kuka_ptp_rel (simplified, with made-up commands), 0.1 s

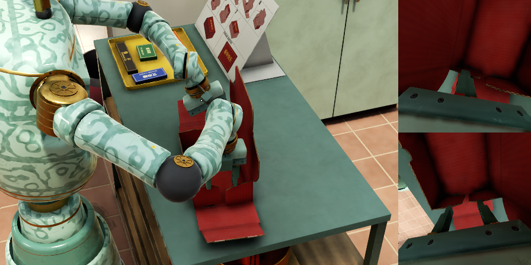R joints 86 57 -93 114 108 -97 5, 432 -256 91, -2 1 -100, 99 -12 -2, 56. L joints 77 17 -88 100 72 -86 11, 503 -27 86, 38 -25 -89, -90 12 -42, 0. Torso joints 298. Base. Camera 41 -1409 1228, 22 75 -63, 96 -29 -2

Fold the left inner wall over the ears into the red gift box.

R: PTP_REL {A1 -0.09, A2 -0.49, A3 -0.02, A4 -0.39, A5 -0.11, A6 0.08, A7 0.08}
R: GRIP(56.9)
